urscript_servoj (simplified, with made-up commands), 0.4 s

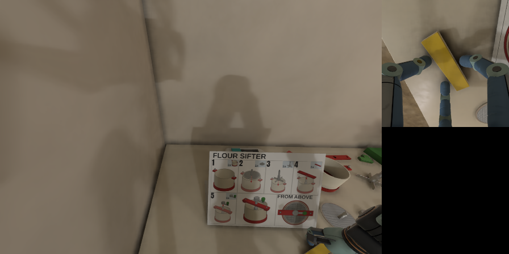R joints 51 6 141 18 27 -27, 164 -230 19, 0 0 -100, 77 -64 0, 51, tips 0 -33 147, 29 17 147, -29 17 146. Torso joints 215. Base. Camera 63 210 628, 80 0 -60, 0 -100 0
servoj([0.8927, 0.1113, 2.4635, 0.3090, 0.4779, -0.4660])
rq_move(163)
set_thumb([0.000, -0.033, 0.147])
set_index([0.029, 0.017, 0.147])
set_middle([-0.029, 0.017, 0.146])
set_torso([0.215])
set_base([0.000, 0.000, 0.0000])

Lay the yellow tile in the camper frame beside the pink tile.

servoj([0.8913, 0.1151, 2.4653, 0.3123, 0.4725, -0.4684])
rq_move(192)
set_thumb([0.000, -0.024, 0.147])
set_index([0.021, 0.013, 0.147])
set_middle([-0.023, 0.013, 0.146])
